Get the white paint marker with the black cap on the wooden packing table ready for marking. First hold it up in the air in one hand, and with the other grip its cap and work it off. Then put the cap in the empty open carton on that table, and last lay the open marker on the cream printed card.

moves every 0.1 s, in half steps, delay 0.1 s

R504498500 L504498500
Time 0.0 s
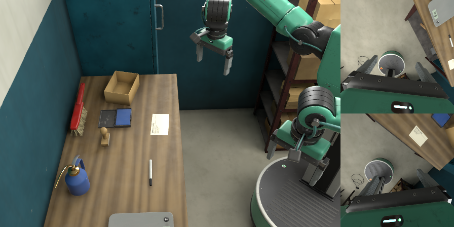C545 R541683493500600500427500569110e565633583 L580680378500600500427500569110e670639354

R502500502
R495504506
R487512511498496500500
R478524516496494500500e488548513
R472538519496492502500e483568512
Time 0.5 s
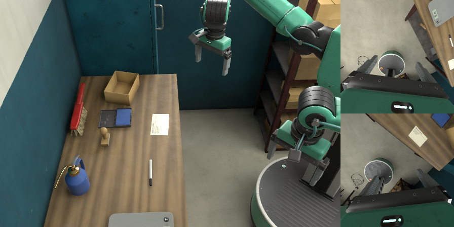C545 R539685494500600500427500568110e564635584 L580680378500600500427500569110e670639354

R468550517498488502500e477582509
R466560512498484500500e474590501
R468570502498482500500e472604497
R471576493500480500500e468610484
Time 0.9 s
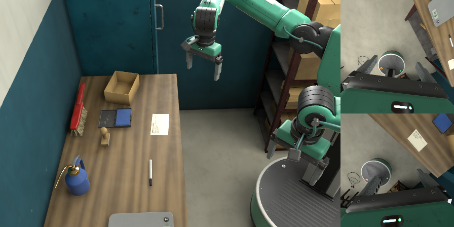C545 R532695497501600497421502562110e560652586 L580680379500600500427500569110e670639354

R476578479500476500500e465614474
R483576468502474500500e464612462
R491568459502472502500
R495556451502474504500e470590446
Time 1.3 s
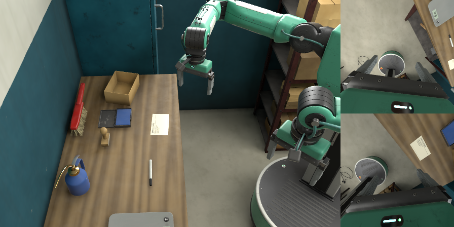C545 R526712493503600498412503547110e554674581 L580680378500600500427500569110e670639354

R499548454502476502500e475568451
R502534460502480504500
R503522470502486504500
R504512482502492502500
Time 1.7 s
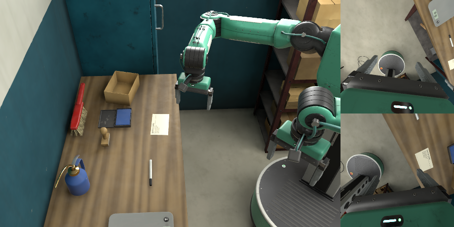C545 R524723483501600499405501531110e549688572 L580680378500600500427500569110e670639354

hold
hold
hold
hold
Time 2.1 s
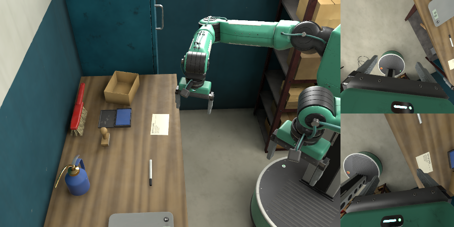C545 R525725481500600500404500527110e548691569 L580680378500600500427500569110e670639354

R504496500
R506496501
hold
R504496500
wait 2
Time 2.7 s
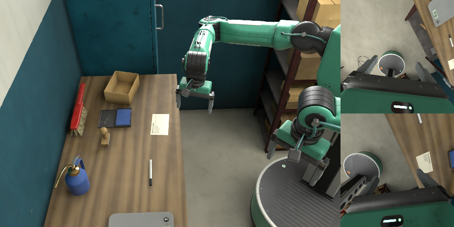C545 R525724481500600500404500528110e548691569 L580680378500600500427500569110e670639354

R497506494500498500460 L499504506502500502460
R489516487500496500460 L495510511504500504460
R477530473500494500460 L487520523507500509460
R464540460500492500466 L480528532511500513460
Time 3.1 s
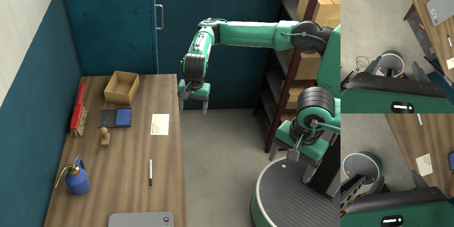C545 R523727479500600500403500526070e547693567 L579681380498600502427497569076e670640354

R452546444500490502500 L473536539514500518471
R443546433500490502500 L471540545516500518500
R440542425500488502500 L471540547516500518500
R438534423500488502500 L471540547516500520500e492538495
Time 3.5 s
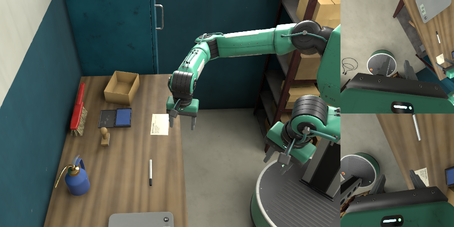C545 R512737467501600500402501519067e544703554 L573690389486598512428482567040e669647352

R439528419500488502500 L472540549516500520500
R439524417500488502500 L473540547518500520500
R439524415500488504500 L468540549518500520500
R439526417498488504500 L466544551518500520500
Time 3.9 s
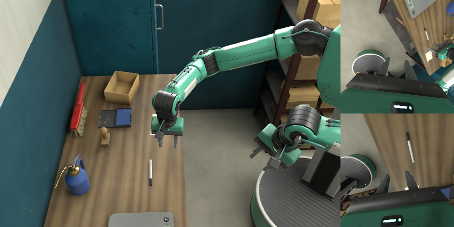C545 R499744449501600501400501510045e540709533 L566699399473593524432464564040e668656351

R442530421498486502500 L463548558520500522500
R448536430500486502500 L463550560519500524500e490566503
R460540443500486504500 L465546556519500524500
R472538459500488504500 L470538549516500520500
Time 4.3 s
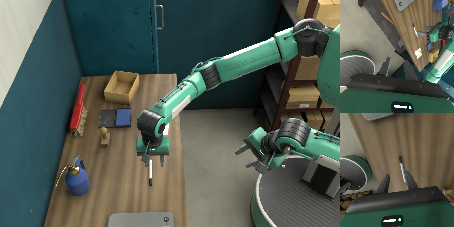C545 R487751433501600501400501500045e539709512 L557709411458583536440445558040e665668351

R485530476 L480528536513500513500
R493518489 L489516523507500509500
R500508498498498502500 L497506510503500506500
hold
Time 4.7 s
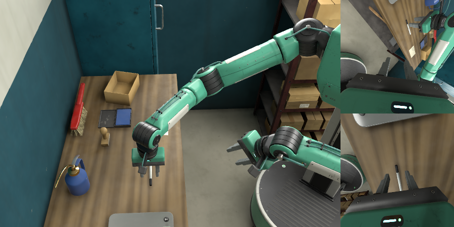C545 R483758429500600501400500495045e541708503 L553715418451576543445435553040e664677353

hold
hold
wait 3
L506496501
hold
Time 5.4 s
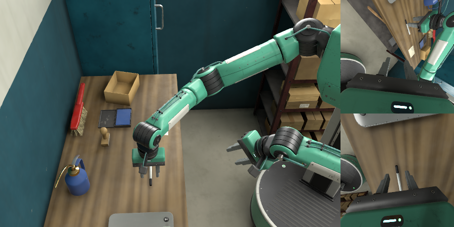C545 R484758429500600500400500495045e541709503 L553715418451576543446435553040e664678352

hold
hold
R502506500
R504516498500502500484
R504528496
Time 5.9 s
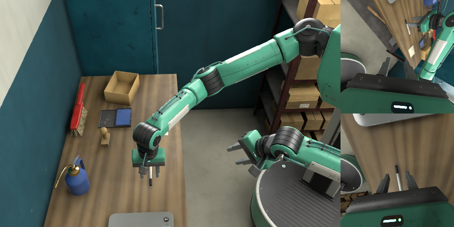C545 R484759429500600500400500495041e541709503 L553714418451576543446435553040e664678352

R504536496500502500500
R504538498
R504530498
R504520500
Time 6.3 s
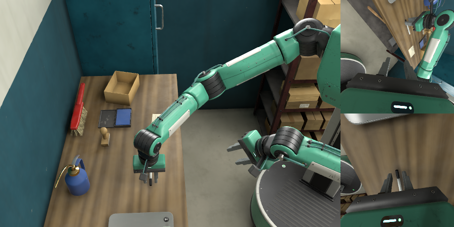C545 R484767428500600500400500496029e542712502 L553714418451576543446435553040e664678352

R502510500
R502502500
hold
R504498500500500500472
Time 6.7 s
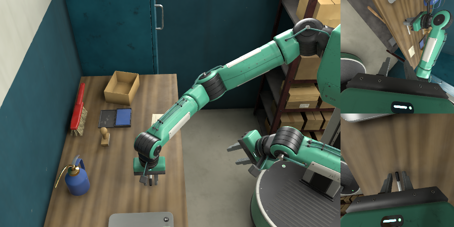C545 R484770428500600500400500496029e543713501 L553714418451576543446435553040e664678352

hold
hold
R502496500
hold
hold
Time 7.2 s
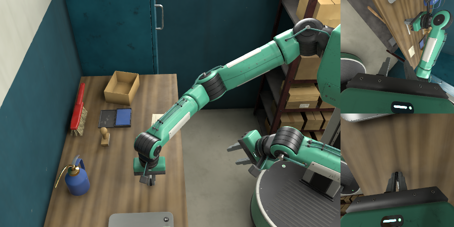C545 R484770428501600500400501496008e543713501 L553714418451576543446435553040e664678352

hold
R504486500 L502500504
R504474502 L497502510502500502500e493506505
R506454505500504500500 L492508521505500507500e489514509
R511438507498510498500 L484512530507500509500e487522513
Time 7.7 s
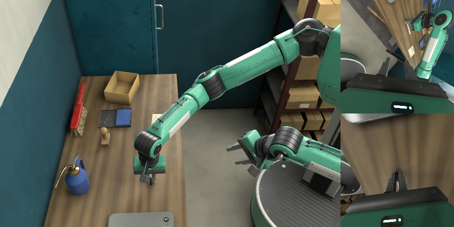C545 R484767428500600500400500496008e542712502 L553715419450575543446434552040e664678353

R517424512497516494500e488478519 L477516544509502513500e482534518
R524422519493522489500e487480525 L472520551510500515500e479542524
R529430525491528487500 L469524557512500515500e479550528
R537444528492532485500 L469522559514500518500e477546530
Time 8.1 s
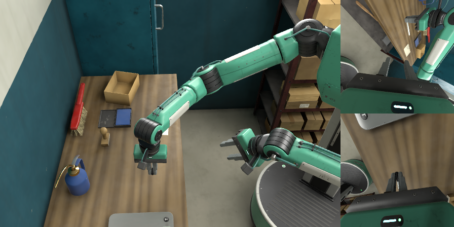C545 R487753430504600497400504507008e540709508 L547719427445568548452427548040e660684356

R543460533492534483500 L469524559514500518500e478550532
R544470537492534483500 L469524557514500518500e478552536
R546478539492532483500 L467522557512500517500
R548480540492532483500 L469522559512500517500
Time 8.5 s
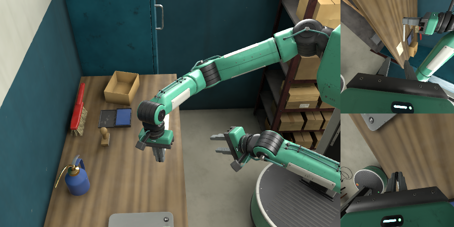C545 R495744437513598489406516530008e540711519 L540724439437555555462417540040e656694363

R548480540492534485500 L469524559512500517500
R544476537492534485500 L471524557514500518500
R539472531492530485500 L474520551512500515500
R534472524493524487500 L477516542511500513500
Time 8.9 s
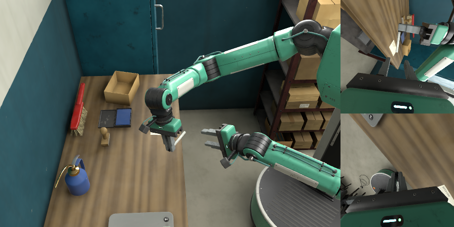C545 R504740446519596479418528551008e543715532 L533730452431542560473409532040e652706372

R522476517495518491500 L485510528507500511500
R515482510497512494500 L492506519
R508490503 L499500510502500502500
hold
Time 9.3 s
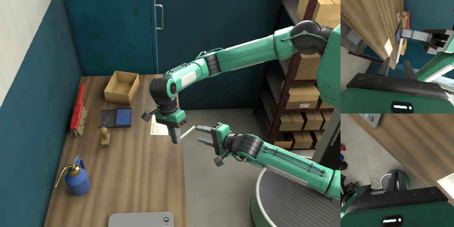C545 R509735449522593472429536561008e545715539 L528733459429533562479406527040e650713379

L504498500
hold
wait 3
R504496500 L504496500
Le498494500
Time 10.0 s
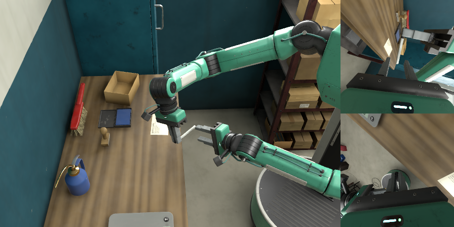C545 R509735449523593472429536561008e545715539 L528733459429533562480406527040e650713380

hold
hold
hold
L499498506
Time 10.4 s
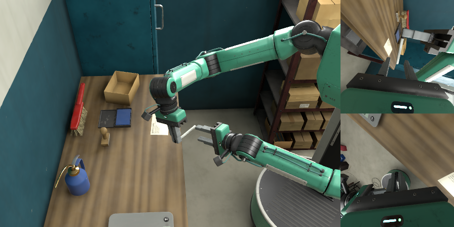C545 R509735449523593472429536561008e545715539 L528733459429533562480406527040e649712379

L493500511500500500487
L484502520
L477504524
L477506524
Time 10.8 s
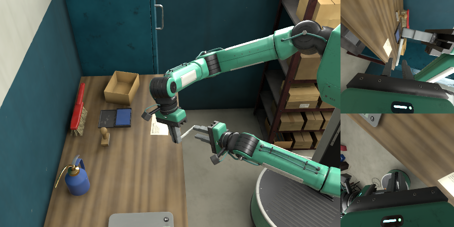C545 R509735449523593472429536561008e545715539 L525733462429533562479406526027e648713382

L480506520
L486504515
L493500509
hold
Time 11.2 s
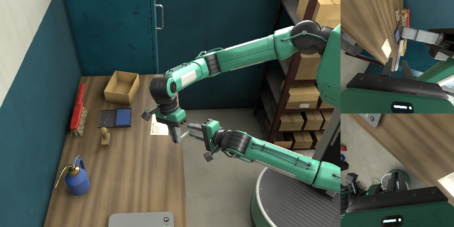C545 R509735449523593472429536561008e545715539 L521735466429533562479406526027e644714389

hold
L504498500500498500473
hold
hold
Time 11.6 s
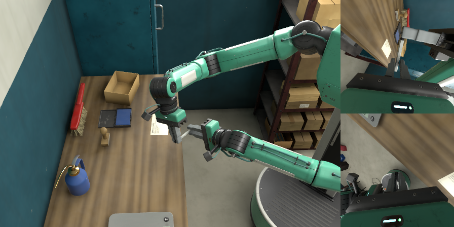C545 R509735449523593472429536561008e545715539 L521735466428533562479406526008e644714390

hold
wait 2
R500498498
R498498496
R493496491
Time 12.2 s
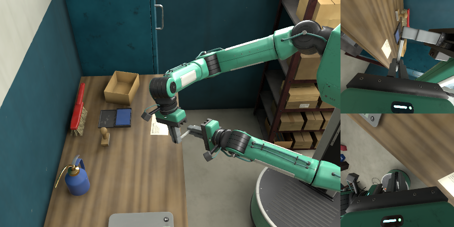C545 R509735449523593472429536561008e544715539 L520735466428533561479406526008e644714390

R487496487
R484496482
R486496482
R484496480 L504496498500500502500
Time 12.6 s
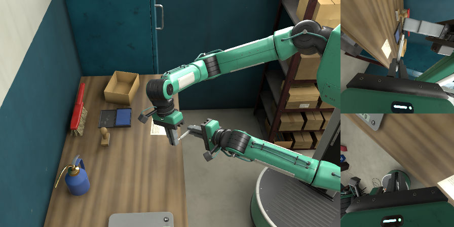C545 R506735446523593472429536561008e544715535 L520735466428533561479406526008e644714390

R484496478
R486494482
R491496487
R497496494
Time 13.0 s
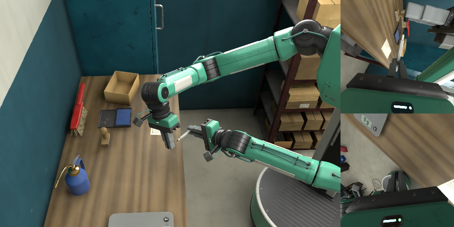C545 R502734442523593472429536561008e542714529 L521735466428533562480406526008e644714390

hold
hold
hold
R493498505502502502500
R481500512504504504500
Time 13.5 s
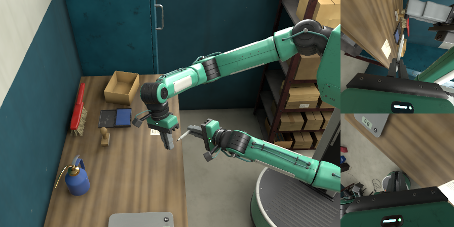C545 R502734442523593472429536561008e542714528 L521735466428533562480406526008e644714390

R463502526507506507500
R449504543509508509500 L504498500
R437504561509510511500
R433506575509510511500
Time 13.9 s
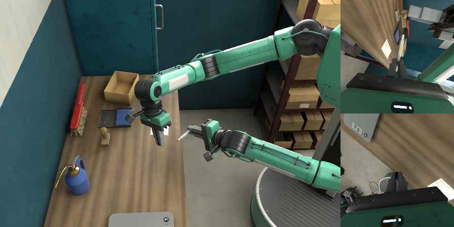C545 R492736448517596476431529566008e541711530 L521735466428533562480406526008e644714390

R432506585509508509500 L504498500
R436506589509506507500
R441504592507506507500 L504498500
R445502594507506507500
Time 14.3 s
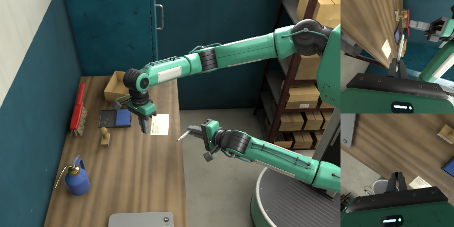C545 R478738467510598481433521571008e540707536 L521735466428533561480406526008e644714390

R449502597507506507500
R451502599507506507500 L504498500
R455502600505506507500e502476536
R457500600505506507500
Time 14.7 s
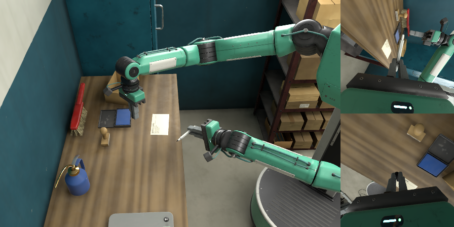C545 R466739487505599485436515575008e541703545 L521736466428533562480406526008e644714390

R460498602507504507500
R464500603507504507500
R466500605507506507500 L504498498
R468500607507506507500
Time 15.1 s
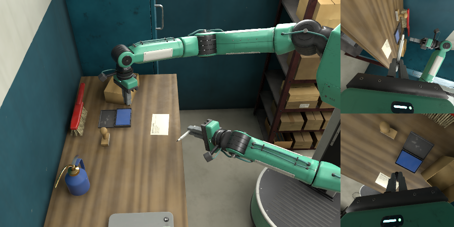C545 R457739509500599489438509578008e542698553 L521736466428533561480406526008e644714390

R470500605507506507500 L504498500
R474502606507506507500
R478504606507508509500 L504498500
R480508604509508509500
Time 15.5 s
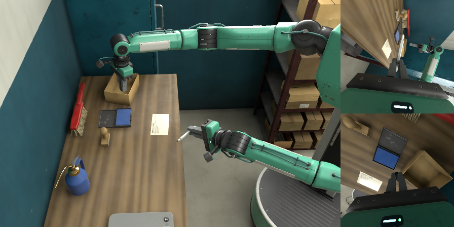C545 R451741532496600494441502581008e543694559 L521736466428533562480406526008e644715390

R486512589509508509500
R490516571507506507500 L504498500
R496514550506506505500
R501510528504504504500
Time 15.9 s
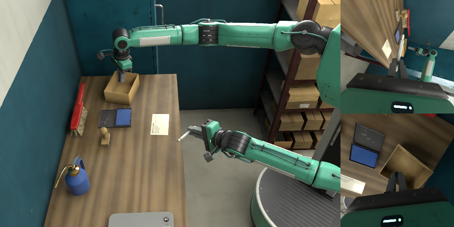C545 R447744549490600499446495584008e545692564 L521736466428533561480406526008e644715390

R503504512
hold
hold
hold
hold
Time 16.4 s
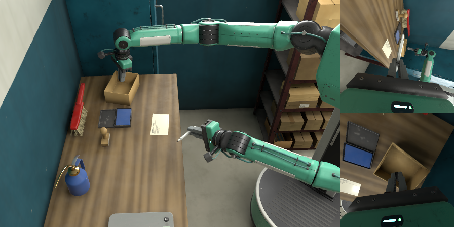C545 R447745552489599501447493584008e546692565 L521736466428533562480406526008e644715390

hold
R506496499
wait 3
R508508501
R512520501
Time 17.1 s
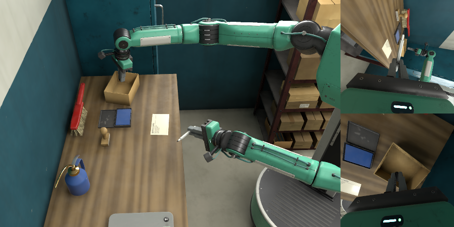C545 R447745552489599501447493584008e546692566 L521736466428533562480406526008e644715390

R514538504500498500500
R515550506
R512558503
R508556501
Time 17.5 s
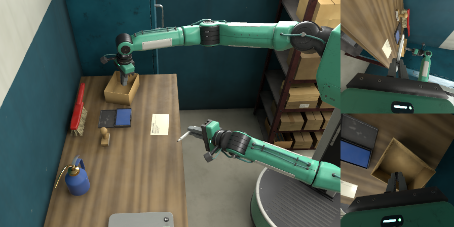C545 R449753552489599501446493584008e548694567 L521736466428533562480406526008e644715390

R506548501
R504540502
R504524500
R504514498500500500515e494504485
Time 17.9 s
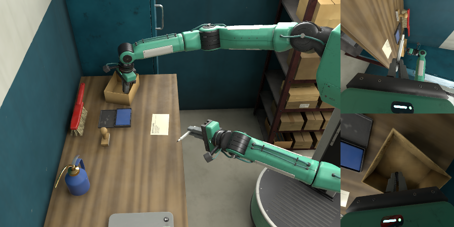C545 R449764553489599501446494584008e548699565 L521736466428533561480406526008e644715390

R504504500
hold
hold
hold
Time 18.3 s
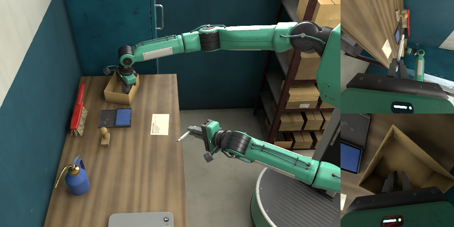C545 R449767553489599501446494584023e548699565 L521736466428533562480406526008e644715390

hold
R504490500
R504480500
R506462501
R508448499
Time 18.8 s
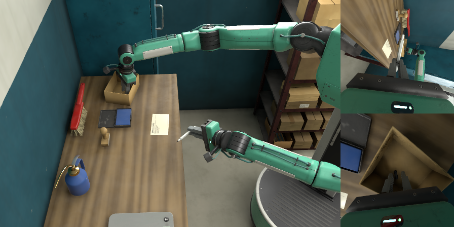C545 R449765553489599501446494584023e548698565 L521736466428533562480406526008e644715390

R508434499
R511422495
R516420482498498498500
R524426462494494495517
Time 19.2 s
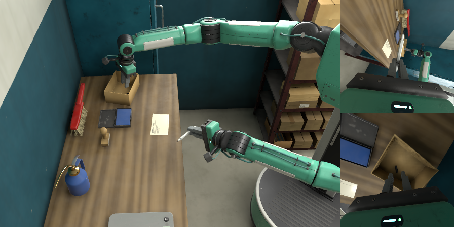C545 R450750552489599501446493584023e548693569 L521736466428533562480406526008e644715390

R535440440491492493500
R545456421489492491500
R553470409489492489500
R557478402491492489500
